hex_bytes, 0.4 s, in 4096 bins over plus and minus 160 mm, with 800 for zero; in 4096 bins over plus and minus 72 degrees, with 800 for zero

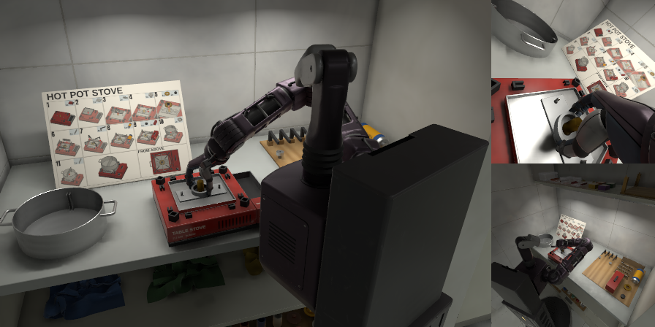R -117 566 920, 1 100 1, -78 0 62, 45, tips 14 10 105, 20 67 105, 6 68 105, -9 36 47, -18 36 43. Base. Camera 643, 0 47 88, 100 -1 0

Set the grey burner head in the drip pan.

80680380C8008008004FC80C6AE82680E8D780E8028E281C800800800800800800800800800
